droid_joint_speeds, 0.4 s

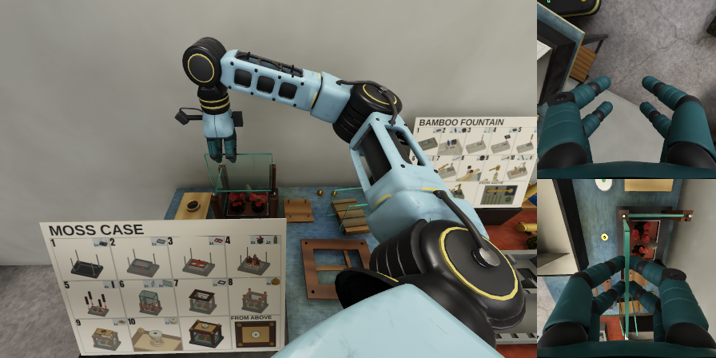R joints 101 46 -84 92 96 -103 84, 508 -222 335, 3 -3 -100, 79 -61 4, 0, tips 18 -6 130, 19 7 131, -19 7 131, -19 -6 130. L joints 124 76 -123 104 -82 89 109, 444 393 252, 1 0 -100, 10 100 0, 36, tips 19 26 131, 19 -26 131, -19 -26 131, -19 26 131. Torso joints 750. Base. Head -39 44. Camera 118 -50 654, 56 -45 -70, -62 -78 0

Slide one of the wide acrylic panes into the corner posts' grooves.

[-0.04, -0.02, -0.02, 0.00, -0.04, 0.02, 0.02, 1.00, 0.000, 0.000, 0.000, 0.000, 0.000, 0.000, 0.000, 0.000, 0.000, 0.000, 0.000, 0.000, 0.00, 0.00, 0.00, 0.00, 0.00, 0.00, 0.00, 0.68, 0.000, 0.000, 0.000, 0.000, 0.000, 0.000, 0.000, 0.000, 0.000, 0.000, 0.000, 0.000, 0.000, 0.000, 0.000, 0.000, 0.00, 0.00]
